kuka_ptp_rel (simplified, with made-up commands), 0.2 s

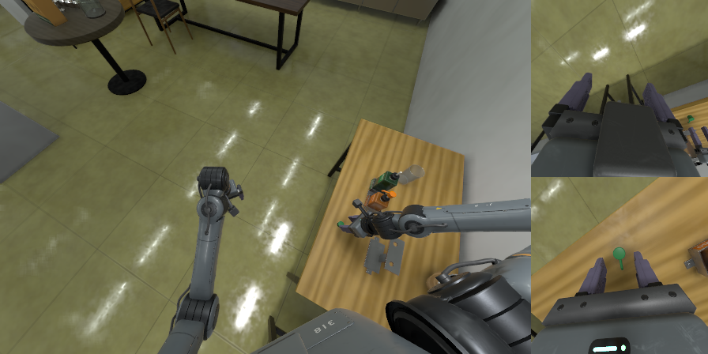R joints -17 95 -52 126 -7 -28 -100, 209 -406 792, 25 7 -97, 29 -96 1, 50. L joints 17 -7 -28 97 5 -115 24, 462 31 908, 0 0 -100, 0 -100 0, 94. Torso joints 461. Camera 216 -23 1572, 39 -16 -91, -38 -92 0

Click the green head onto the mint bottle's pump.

R: PTP_REL {A1 0.34, A2 -4.22, A3 0.73, A4 -3.20, A5 -1.55, A6 -0.29, A7 -1.76}
